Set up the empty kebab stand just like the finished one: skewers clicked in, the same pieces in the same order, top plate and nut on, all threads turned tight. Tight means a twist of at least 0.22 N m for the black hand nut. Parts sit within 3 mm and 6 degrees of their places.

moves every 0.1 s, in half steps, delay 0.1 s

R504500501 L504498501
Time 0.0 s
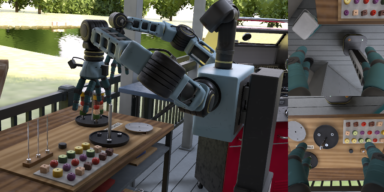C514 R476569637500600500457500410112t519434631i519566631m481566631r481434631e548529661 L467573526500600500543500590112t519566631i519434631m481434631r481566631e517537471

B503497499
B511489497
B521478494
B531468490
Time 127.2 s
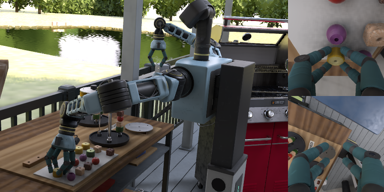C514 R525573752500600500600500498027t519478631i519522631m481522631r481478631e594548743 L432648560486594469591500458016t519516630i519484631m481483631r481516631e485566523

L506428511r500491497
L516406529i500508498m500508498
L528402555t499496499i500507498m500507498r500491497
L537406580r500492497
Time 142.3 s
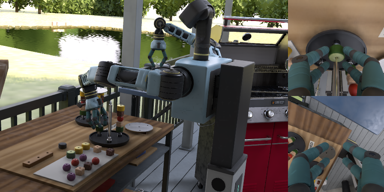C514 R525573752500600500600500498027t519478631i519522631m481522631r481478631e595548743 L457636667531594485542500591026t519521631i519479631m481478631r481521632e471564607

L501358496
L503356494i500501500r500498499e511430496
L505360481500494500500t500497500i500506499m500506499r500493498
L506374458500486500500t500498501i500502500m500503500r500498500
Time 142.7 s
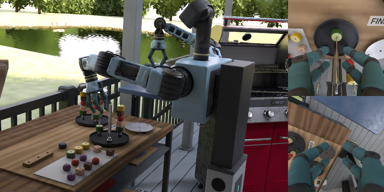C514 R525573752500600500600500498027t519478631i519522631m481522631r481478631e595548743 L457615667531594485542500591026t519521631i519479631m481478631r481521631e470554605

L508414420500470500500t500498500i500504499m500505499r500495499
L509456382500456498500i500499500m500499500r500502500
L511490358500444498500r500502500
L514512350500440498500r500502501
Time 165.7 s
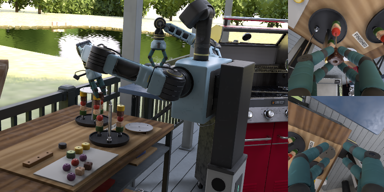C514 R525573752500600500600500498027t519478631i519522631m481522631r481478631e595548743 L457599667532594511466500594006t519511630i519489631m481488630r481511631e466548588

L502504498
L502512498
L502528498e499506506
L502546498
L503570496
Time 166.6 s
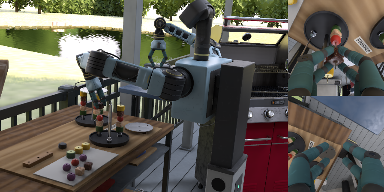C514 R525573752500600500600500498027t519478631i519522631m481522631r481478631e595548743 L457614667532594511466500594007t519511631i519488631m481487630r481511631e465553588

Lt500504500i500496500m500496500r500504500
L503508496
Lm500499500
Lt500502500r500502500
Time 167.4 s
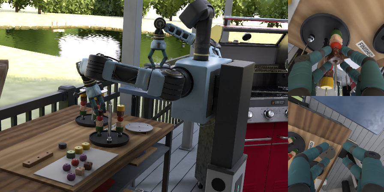C514 R525573752500600500600500498027t519478631i519522631m481522631r481478631e595548743 L457619667532594511466500594018t519517631i519483631m481483631r481517631e464556589

L499386492
L496386471500518500500t500506500i500493500m500494500r500506500
L485412435500548500500
L476452399500578500500i500495500e498482469
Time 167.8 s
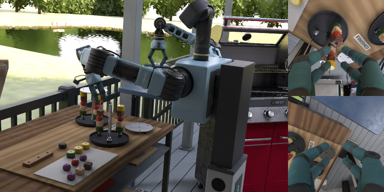C514 R525573752500600500600500498027t519478631i519522631m481522631r481478631e595548743 L456603665532594510470500595025t519520631i519480631m481480631r481520631e465550587

L470486374500598498500
L469518368498600498500
L472548375498590498500r500501500
L477580394498566500500
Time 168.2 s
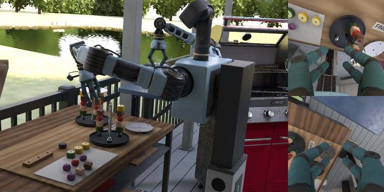C514 R525573752500600500600500498027t519478631i519522631m481522631r481478631e595548743 L451600646533594494520499598031t519523631i519477631m481477631r481523631e464548580

L482608414498538500500
L487624435
L491632450
L494622461500502500500
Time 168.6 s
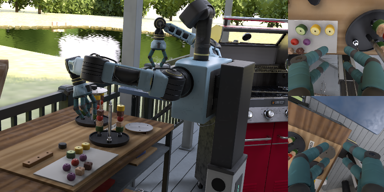C514 R525573752500600500600500498027t519478631i519522631m481522631r481478631e595548743 L448617632531594486542500591031t519523631i519477631m481477631r481523631e463554571

L496600469
L497570477e498522498
Le500508500
hold
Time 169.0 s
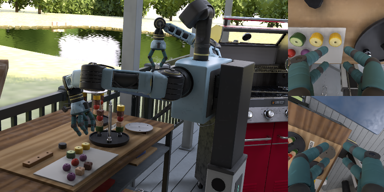C514 R525573752500600500600500498027t519478631i519522631m481522631r481478631e595548743 L447633628532594486542500591031t519523631i519477631m481477631r481524631e462562569

hold
hold
hold
L502518498
L500538498
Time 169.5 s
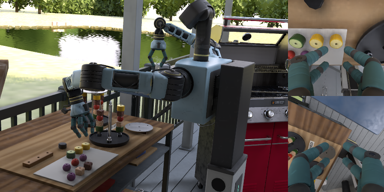C514 R525573752500600500600500498027t519478631i519522631m481522631r481478631e594549743 L447634628531594486542500591031t519523631i519477631m481477631r481524631e462562569

L500554498
L500560498t500496500i500505500m500504500r500495500
L500556498
L502550498t500496500i500505500m500504500r500495500
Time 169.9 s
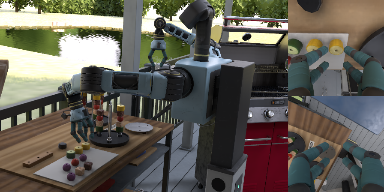C514 R525573752500600500600500498027t519478631i519522631m481522631r481478631e594549743 L447641628531594486542500591029t519522631i519477631m481477631r481523631e462565570

L502532498t500496500i500505500m500504500r500495500
Lt500496500i500505500m500504500r500495500
Lt500496501i500500499m500499501r500500499
Lt500499499i500504498m500503499r500496498
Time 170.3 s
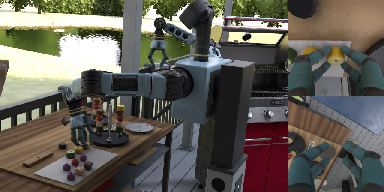C514 R525573752500600500600500498027t519478631i519522631m481522631r481478631e594549743 L447648628531594486542500591019t519517631i519482631m481481631r481518632e462568572

Lt500496498i500510497m500508497r500491497
Lt500493497i500515495m500514495r500486495
L500486498t500494498i500512496m500511496r500488496
L502460498t500495498i500510497m500509497r500490497
L502428500t499496498i500509497m500507497r500491497
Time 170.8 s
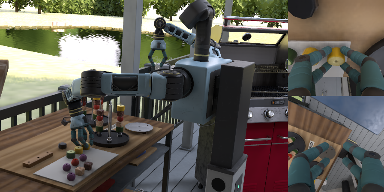C514 R525573752500600500600500498027t519478631i519522631m481522631r481478631e594549743 L447648628531594486542500591016t519516630i519484631m481483630r481517631e462568572

L503402505t499496499i500508498m500507498
L504384511t499497499m500506498r500492498
L507374519i500507498
L508366527r500493498e503444519
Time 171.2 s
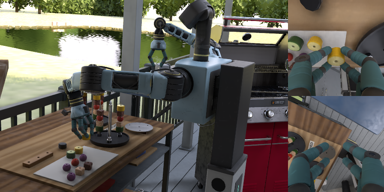C514 R525573752500600500600500498027t519478631i519522631m481522631r481478631e594549743 L447634628531594486542500591017t519516630i519484631m481483630r481517631e462562569

L509364532m500506498
L512368542
L518380557
L523402578
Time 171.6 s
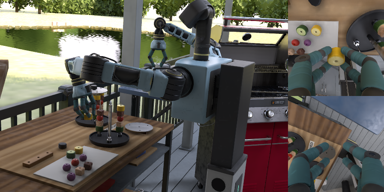C514 R525573752500600500600500498027t519478631i519522631m481522631r481478631e595548743 L448613634531594486542500591017t519517630i519484631m481483630r481517631e463553572

L528432601
L531462618
L532484624
L532498614
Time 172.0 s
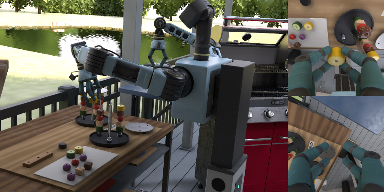C514 R525573752500600500600500498027t519478631i519522631m481522631r481478631e595548743 L452599649531594486542500591017t519517630i519484631m481483630r481517631e465549586

L527504591
L519506561
hold
L504502511
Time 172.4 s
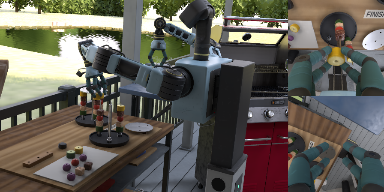C514 R525574752500600500600500498027t519478631i519522631m481522631r481478631e595548743 L456599666531594485542500591017t519517630i519484631m481483630r481517631e470550603

hold
hold
hold
L501504496
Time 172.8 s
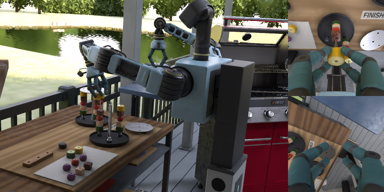C514 R525573752500600500600500498027t519478631i519522631m481522631r481478631e595548743 L457599667531594486542500591017t519517630i519484631m481483630r481517631e471551605

L501510496
L501522496
L503534496
L503548496
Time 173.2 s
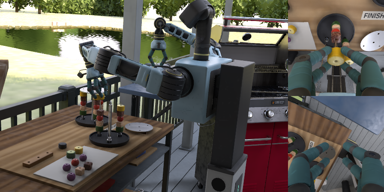C514 R525573752500600500600500498027t519478631i519522631m481522631r481478631e595548743 L457602667531594486542500591017t519517630i519484631m481483630r481517631e471552605

L503558496t500498499i500505498m500504498r500495498
L503558494t500499500i500502500m500501500r500498500
L503552496t500501500i500499500m500499500r500501500
L503534496t500503500i500497500m500497500r500503500
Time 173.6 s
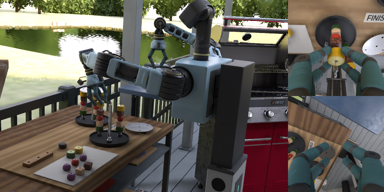C514 R525573752500600500600500498027t519478631i519522631m481522631r481478631e595548743 L457611667531594486542500591018t519517631i519483631m481482630r481517631e470555604

L501516496
hold
Lr500501500
Li500498500r500501500
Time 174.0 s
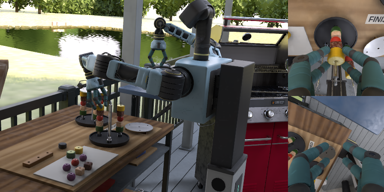C514 R525573752500600500600500498027t519478631i519522631m481522631r481478631e595548743 L457614667531594486542500591023t519520630i519481631m481480630r481520631e469557604

Lt500501500r500501500
L503482496r500501500
L503452496t500501501m500499501e507472507
L499422492500494500500t500503501i500497500m500497501r500503500e508458499
L497402481500484500500e502452484
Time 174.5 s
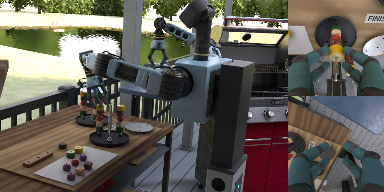C514 R525573752500600500600500498027t519478631i519522631m481522631r481478631e595548743 L457610667531594486542500591026t519521631i519479631m481479631r481521631e469556604

L491412464500458500500t500502500i500498500m500498500
L486440445500426500500
L482474431500398500500
L479494420500384498500
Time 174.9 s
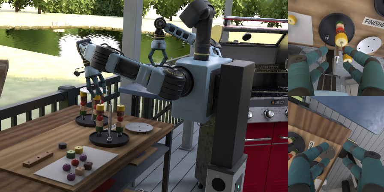C514 R525573752500600500600500498027t519478631i519522631m481522631r481478631e595548743 L455597662533594494517500599031t519523631i519477631m481477631r481524631e468548597

L480504418500378498500
L480510418500378498500e499494356
L481514420500376498500e512492362
L481518422500376498500
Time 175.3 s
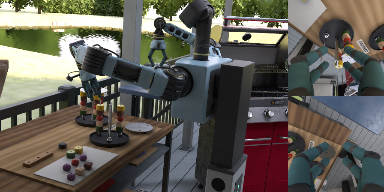C514 R525573752500600500600500498027t519478631i519522631m481522631r481478631e595548743 L451598650529594517451499587031t519524631i519477631m481476631r481524631e464547572

L480528416500394498500
L476544405500424498500
L473562397498456498500
L469580392
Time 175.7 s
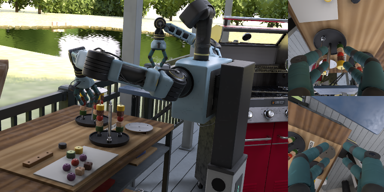C514 R525573752500600500600500498027t519478631i519522631m481522631r481478631e595548743 L447603636516594531412499547031t519524631i519477631m481476631r481524631e468547551

L467592392498492500500
L467598392
L469598394
L471598395
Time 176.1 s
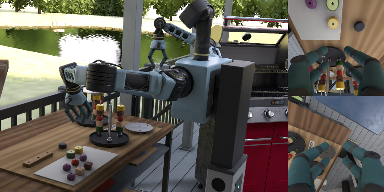C514 R525573752500600500600500498027t519478631i519522631m481522631r481478631e595548743 L441618619515594531409500542031t519524631i519477631m481476631r481524631e472555538

L475588407e523526465
L479572422
L486548447
L492526471
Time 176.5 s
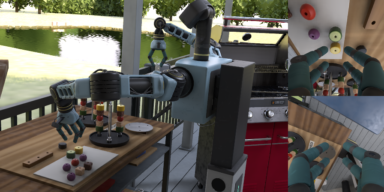C514 R525573752500600500600500498027t519478631i519522631m481522631r481478631e595548743 L436632605515594531409500542031t519524631i519477631m481476631r481524631e477561531

L498510488
hold
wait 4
L504498503
hold
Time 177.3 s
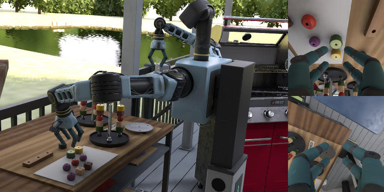C514 R525573752500600500600500498027t519478631i519522631m481522631r481478631e594548743 L435635602514594531409500542031t519524631i519477631m481476631r481524631e477562530

hold
L502498500
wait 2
L502516498
L502536498
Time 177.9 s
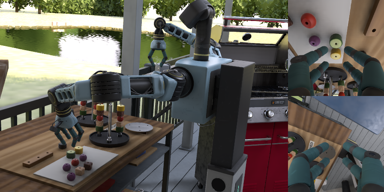C514 R525573752500600500600500498027t519478631i519522631m481522631r481478631e594548743 L436634603514594531409500542031t519524631i519477631m481476631r481524631e477561531

L502554498
L500560498t500495500i500505500m500505500r500495500
L500556498
L502548498t500495500i500505500m500505500r500495500
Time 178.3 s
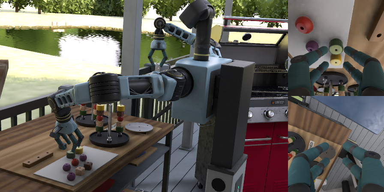C514 R525573752500600500600500498027t519478631i519522631m481522631r481478631e594548743 L436642603515594531409500542029t519522631i519477631m481477631r481523631e476563532

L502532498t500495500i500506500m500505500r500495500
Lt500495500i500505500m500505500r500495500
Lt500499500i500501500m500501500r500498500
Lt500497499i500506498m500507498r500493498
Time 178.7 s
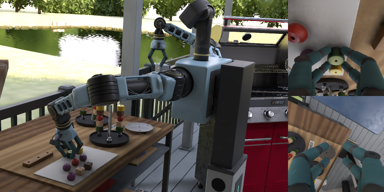C514 R525573752500600500600500498027t519478631i519522631m481522631r481478631e594548743 L436648602514594531409500542018t519517631i519483632m481482631r481518632e475564534

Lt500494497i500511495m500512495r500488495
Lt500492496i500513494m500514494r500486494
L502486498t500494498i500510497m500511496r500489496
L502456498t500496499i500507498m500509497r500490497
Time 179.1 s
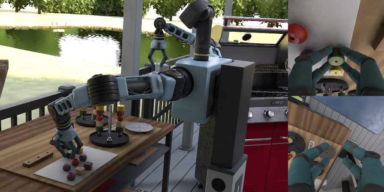C514 R525573752500600500600500498027t519478631i519522631m481522631r481478631e594548743 L436648603514594531409500542013t519514630i519486630m481483631r481517631e475564534

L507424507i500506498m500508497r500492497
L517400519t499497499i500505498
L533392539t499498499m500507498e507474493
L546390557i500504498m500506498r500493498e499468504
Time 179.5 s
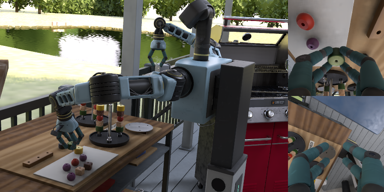C514 R525573752500600500600500498027t519478631i519522631m481522631r481478631e594548743 L437636604514594531409500542012t519514630i519486630m481484630r481516630e477563531

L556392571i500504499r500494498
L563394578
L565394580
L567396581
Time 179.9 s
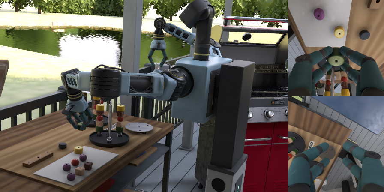C514 R525573752500600500600500498027t519478631i519522631m481522631r481478631e595548743 L446619615514594531409500542013t519515630i519486630m481484630r481516631e476558532

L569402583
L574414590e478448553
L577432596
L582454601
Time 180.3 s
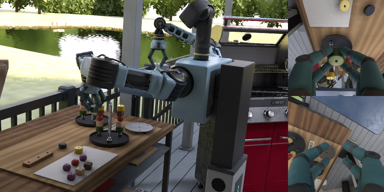C514 R525573752500600500600500498027t519478631i519522631m481522631r481478631e595548743 L457603629514594530409500542013t519515630i519486630m481484630r481517631e473551538

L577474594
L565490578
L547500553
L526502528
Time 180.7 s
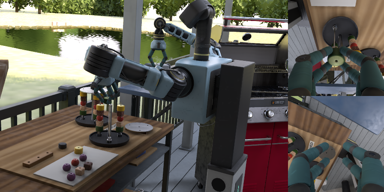C514 R525573752500600500600500498027t519478631i519522631m481522631r481478631e594548743 L469599644514594530409500542013t519515630i519486630m481484630r481517631e470544550

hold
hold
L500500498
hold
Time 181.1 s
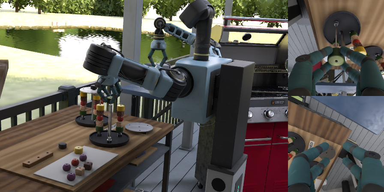C514 R525573752500600500600500498027t519478631i519522631m481522631r481478631e595548743 L471599647514594531409500542013t519515630i519486630m481484630r481517631e469543553

hold
hold
L501500496
hold
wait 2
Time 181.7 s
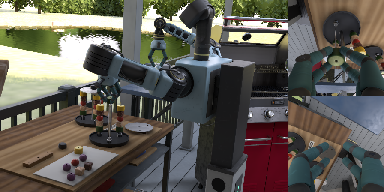C514 R525573752500600500600500498027t519478631i519522631m481522631r481478631e595548743 L471599647514594531409500542013t519515630i519486630m481484630r481517631e469543553

hold
L503504496
L503512496
L503528496
L503546496t499499500i500504499
L502570498e493514509
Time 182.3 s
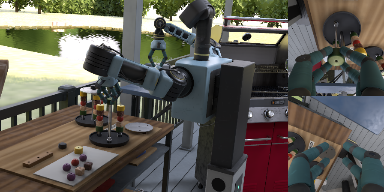C514 R525573752500600500600500498027t519478631i519522631m481522631r481478631e595548743 L471601646514594531409500542013t519515630i519486630m481484630r481517631e469544553

L502592498
L502608498
L502616498
L502618498
